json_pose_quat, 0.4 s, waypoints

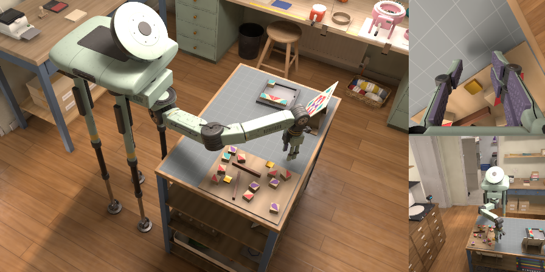R 830 106 78, 0 1 -100, 78 -62 0, 44. Base. Camera 1000 -1073 1455, -30 59 -75, 88 48 2
{"arm": {"position": [0.830, 0.106, 0.078], "rotation": [0.003, -0.901, -0.433, 0.000], "gripper": 0.044}, "base": [0.000, 0.000, 0.000]}

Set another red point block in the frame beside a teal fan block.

{"arm": {"position": [0.863, 0.025, 0.074], "rotation": [-0.002, -0.856, -0.517, 0.002]}}
